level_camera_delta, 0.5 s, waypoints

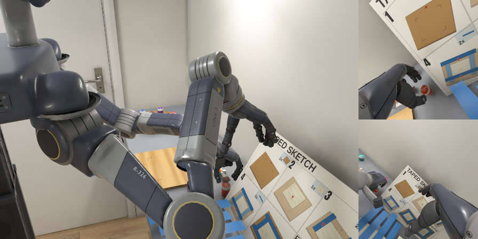R 154 370 654, 0 100 0, 90 0 43, 96, tips 15 -12 123, 21 106 124, 4 106 125, -13 107 122, -28 104 102. L 147 600 839, 0 100 1, -95 1 -30, 43, tips 15 -18 125, 24 -75 125, 6 -76 125, -10 -41 66, -21 -39 59. Base. Camera 673, -1 41 91, 100 2 0

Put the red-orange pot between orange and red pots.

R500500500500499500500 L499518502500499500500t500500500i500499501m500500500r500500500l500500500 B500500500
